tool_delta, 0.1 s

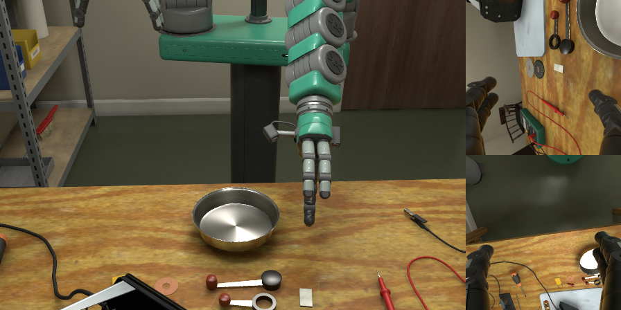R -211 267 909, 0 100 0, 100 0 -6, 126, tips 0 -75 146, 12 74 147, -12 74 147. L 122 463 608, -8 56 -82, 6 83 56, 119, tips 0 69 146, 12 -68 147, -12 -68 147. Camera 1333, 0 52 85, 100 0 0

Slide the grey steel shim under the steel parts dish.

R500500500 L501498503500500500499t500500500i500500500m500500500
